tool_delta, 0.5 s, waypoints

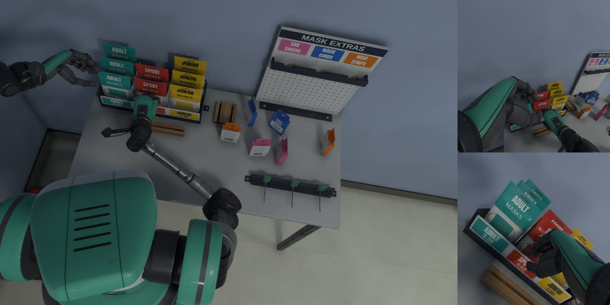R -151 1146 663, 6 88 47, -4 -47 88, 14, tips 15 32 125, 21 62 125, 4 61 125, -13 62 122, -27 64 109. L -265 880 596, 70 71 2, -13 16 -98, 26, tips 15 -26 125, 21 -67 125, 4 -67 125, -13 -68 122, -28 -70 109. Base. Camera 2043, 12 91 40, 99 -13 0

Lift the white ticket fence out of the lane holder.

R499508531495500511499t500500500i500500500m500500500r500501500l500500500 L500500500500500500499t500500500i500500500m501500500r500500500l500500500 B500500500
